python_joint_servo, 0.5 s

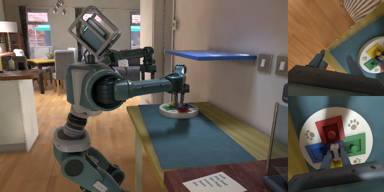R joints 93 9 -86 65 -89 94 -29, 541 -16 64, 0 0 -100, -100 8 0, 26. L joints 114 50 -96 102 -72 99 -103, 443 234 160, 0 0 -100, 42 -91 0, 70. Torso joints 318. Base. Camera -191 -1193 459, 38 89 -24, 92 -39 0
right.servo_j([1.616, 0.151, -1.509, 1.138, -1.559, 1.647, -0.500])
right.gripper.move(0.026)
left.servo_j([1.987, 0.877, -1.681, 1.775, -1.265, 1.727, -1.796])
left.gripper.move(0.070)
torso.move(0.318)
base.move(0.000, 0.000, 0.000)

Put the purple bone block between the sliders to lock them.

right.servo_j([1.655, 0.234, -1.474, 1.382, -1.515, 1.693, -0.335])
right.gripper.move(0.066)
left.servo_j([1.988, 0.877, -1.681, 1.776, -1.265, 1.727, -1.795])
